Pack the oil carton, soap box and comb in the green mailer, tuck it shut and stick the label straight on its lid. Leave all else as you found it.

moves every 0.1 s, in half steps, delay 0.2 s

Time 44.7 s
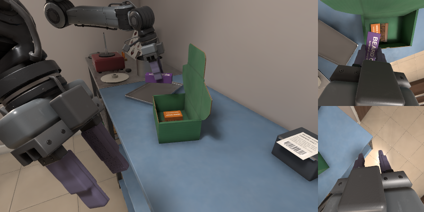C529 R484552288550585482471497404044e407458238 L503564415527596497490500401032e407507455

L541542407500478500500
L536546415500480500500
L525536436500486500500
L515522459498492498500
L507510483498496498500
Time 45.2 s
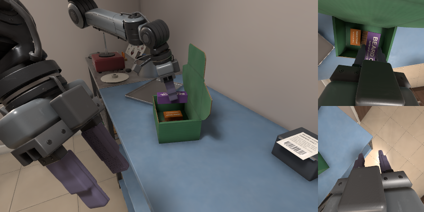C529 R484552287550585482471497404044e407458238 L513574391527596503510501400032e430506447

L502502496
L500500498500500500500
hold
L500502500
L502512502
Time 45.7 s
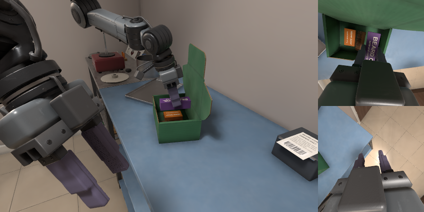C529 R484552288550585482471497404044e407458238 L514576389528596503512500401032e432506445

L504528502
L508550501
L512568501
L512574501
L508572499
